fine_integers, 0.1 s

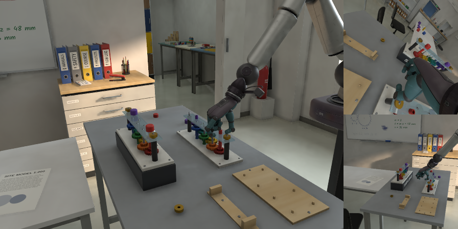R 540 -130 131, 0 0 -100, 100 -7 0, 22, tips 16 21 106, 17 73 108, 6 43 74, -10 40 66, -21 39 59. Base. Camera 1060 591 532, -40 -85 -34, -90 43 -4
54043,-12999,13136,-22944,-21419,-2,2179,1639,2128,10623,1663,7302,10757,643,4312,7381,-977,4026,6572,-2101,3869,5921,0,0,0

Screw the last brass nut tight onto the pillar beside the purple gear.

59403,-9742,11773,-21978,-22391,14,2238,1633,2110,10623,1659,7314,10759,644,4363,7331,-984,4007,6596,-2068,3872,5922,-5,-6,-1
